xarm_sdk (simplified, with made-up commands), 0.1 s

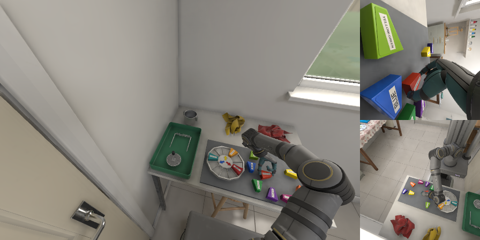R 449 -141 35, -55 -12 -83, 21 -98 0, 32, tips 13 9 104, 13 69 105, 5 37 62. Base. Camera 19 182 704, 70 21 -69, 29 -96 0
arm.set_servo_cartesian([449.4, -141.4, 35.0, 179.8, 34.0, 12.2])
arm.set_gripper_position(332)
arm.move_thumb(12.5, 8.6, 104.4)
arm.move_index(12.8, 68.8, 105.5)
arm.move_middle(5.4, 36.7, 61.8)
base.move(0.0, 0.0, 0.0)

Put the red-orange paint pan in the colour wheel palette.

arm.set_servo_cartesian([449.3, -141.3, 32.4, 179.8, 33.9, 12.3])
arm.set_gripper_position(172)
arm.move_thumb(13.0, 15.0, 103.9)
arm.move_index(13.4, 62.3, 105.0)
arm.move_middle(5.5, 36.7, 61.6)
base.move(0.0, 0.1, 0.0)
